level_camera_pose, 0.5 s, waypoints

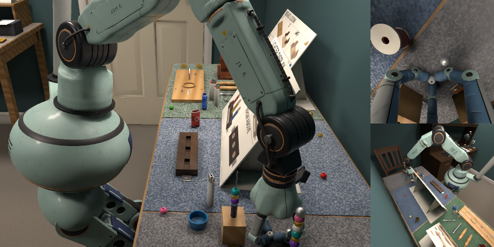R 171 550 530, 0 100 0, 19 0 -98, 12, tips 0 -14 132, 12 7 132, -12 7 132. Base. Camera 548, 0 47 88, 100 0 0
R543637382500600500519500402012t500500500i500500500m500500500 B500500500

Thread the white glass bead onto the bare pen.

R543634382500600500519500402000t500503498i496497498m504497498
